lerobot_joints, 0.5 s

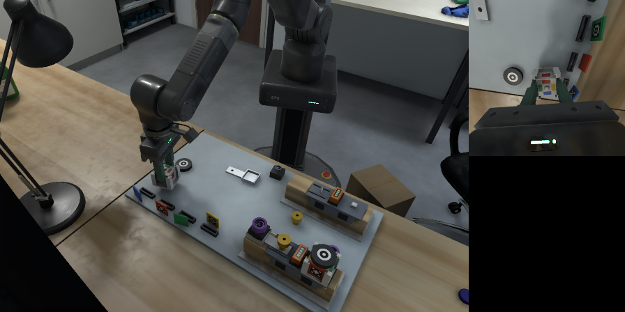R joints 23 61 64 0 55 -106, 608 -299 817, 0 0 -100, 99 -11 0, 36. Torso joints 453. Base. Camera 1187 1 1425, -73 -15 -66, -22 98 2
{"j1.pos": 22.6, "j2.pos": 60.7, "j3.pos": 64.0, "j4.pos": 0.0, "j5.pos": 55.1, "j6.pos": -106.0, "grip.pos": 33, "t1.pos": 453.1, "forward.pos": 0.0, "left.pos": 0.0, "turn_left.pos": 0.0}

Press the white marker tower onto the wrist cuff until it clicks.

{"j1.pos": 16.1, "j2.pos": 54.1, "j3.pos": 69.3, "j4.pos": -0.1, "j5.pos": 56.8, "j6.pos": -83.2, "grip.pos": 24, "t1.pos": 453.1, "forward.pos": 0.0, "left.pos": 0.0, "turn_left.pos": 0.0}
